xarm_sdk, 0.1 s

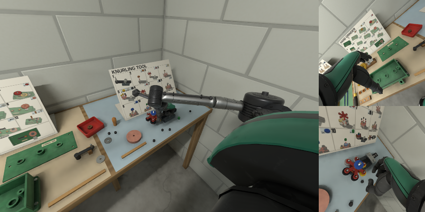R 445 -359 941, 0 0 -100, 42 -91 0, 11, tips 17 27 105, 18 64 107, 6 43 73, -10 40 65, -21 39 59. L 439 264 1102, 0 0 -100, -100 0 0, 96, tips 15 12 123, 21 -106 124, 4 -106 125, -13 -107 122, -28 -104 102. Base. Head -38 34. Camera 101 -54 1369, 61 -51 -61, -61 -79 4
right.set_servo_cartesian([445.4, -359.2, 940.7, 180.0, 0.2, 25.0])
right.set_gripper_position(99)
right.move_thumb(16.7, 27.2, 105.4)
right.move_index(17.8, 63.6, 106.6)
right.move_middle(5.9, 43.2, 72.7)
right.move_ring(-9.7, 40.4, 64.9)
right.move_little(-21.5, 39.1, 58.9)
left.set_servo_cartesian([439.2, 263.9, 1102.0, 179.9, 0.0, -90.0])
left.set_gripper_position(850)
left.move_thumb(15.1, 12.0, 123.1)
left.move_index(21.1, -105.7, 124.2)
left.move_middle(4.0, -106.2, 125.3)
left.move_ring(-12.5, -106.9, 121.5)
left.move_little(-28.1, -104.4, 102.2)
base.move(0.0, 0.0, 0.0)
head.move(-37.7, 34.3)

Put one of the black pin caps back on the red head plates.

right.set_servo_cartesian([439.3, -360.8, 920.4, 179.9, 0.4, 24.0])
right.set_gripper_position(95)
right.move_thumb(16.7, 27.2, 106.4)
right.move_index(16.8, 66.6, 107.6)
right.move_middle(5.9, 43.2, 74.7)
right.move_ring(-9.7, 40.4, 65.9)
right.move_little(-21.5, 39.1, 59.9)
left.set_servo_cartesian([439.1, 263.7, 1102.1, 180.0, 0.0, -90.0])
head.move(-37.5, 34.2)
